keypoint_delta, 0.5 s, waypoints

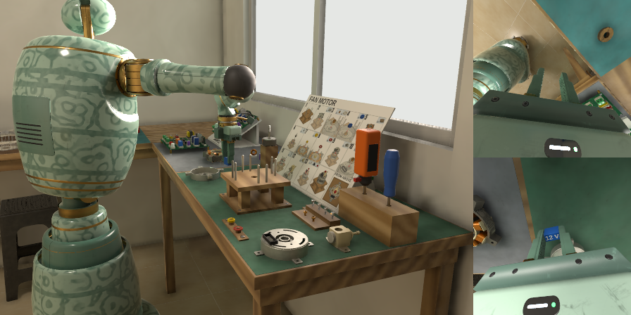R -33 344 1370, 0 100 0, 50 0 -86, 27. L -533 294 1771, 0 100 0, 64 0 76, 32. Base. Camera 389, 0 24 97, 100 1 0

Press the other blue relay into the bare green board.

R401463672506499492491500506 L500500501500501499500501499 B500500500
